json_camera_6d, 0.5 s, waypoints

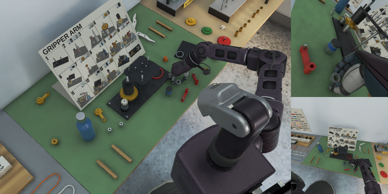R 144 -70 1234, 0 53 85, -99 14 -9, 23, tips 13 17 105, 20 52 105, 5 52 105, -8 34 56, -18 33 50. Base. Camera 1022, 0 -53 -85
{"arm": {"position": [0.144, -0.070, 1.234], "rotation": [0.169, 0.837, -0.521, -0.986, 0.143, -0.089], "gripper": 0.023, "thumb": [0.013, 0.017, 0.105], "index": [0.020, 0.052, 0.105], "middle": [0.005, 0.052, 0.105], "ring": [-0.008, 0.034, 0.056], "little": [-0.018, 0.033, 0.050]}, "base": [0.000, 0.000, 0.000]}

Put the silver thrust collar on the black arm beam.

{"arm": {"position": [0.144, -0.086, 1.208], "rotation": [0.169, 0.836, -0.523, -0.986, 0.143, -0.091], "gripper": 0.004, "thumb": [0.012, 0.019, 0.104], "index": [0.020, 0.044, 0.106], "middle": [0.005, 0.044, 0.105], "ring": [-0.008, 0.034, 0.056], "little": [-0.018, 0.033, 0.049]}, "base": [0.000, 0.000, 0.000]}
